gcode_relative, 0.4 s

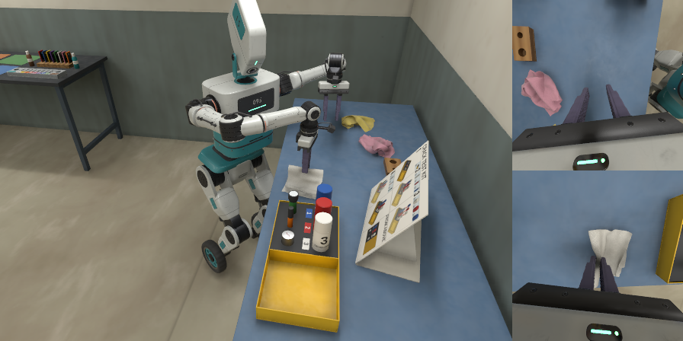R 452 5 78, 0 0 -100, 47 -88 0, 11. L 325 294 168, 10 -9 -99, -64 -77 0, 42. Base. Camera 1243 -895 888, -64 52 -57, 64 77 -1

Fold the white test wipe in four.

T1 G91 G1 X10.3 Y-18.8 Z33.6 A0.0 B0.0 C0.0 S6.4
